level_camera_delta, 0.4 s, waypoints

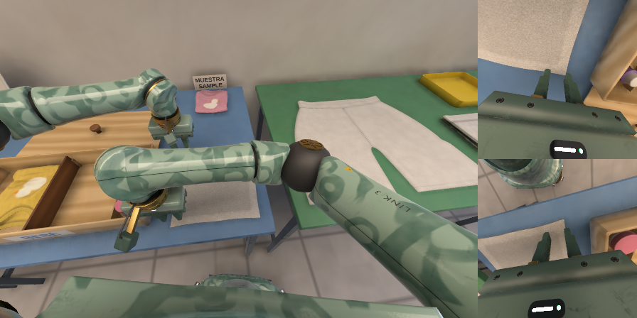R -170 427 134, -1 100 -1, -99 -1 -11, 27. L -188 429 354, 1 100 0, -100 1 -10, 27. Base. Head 4 54. Camera 487, 0 81 59, 100 0 0

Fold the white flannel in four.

R502539507 L497540499500500500500 B500500500 E499500
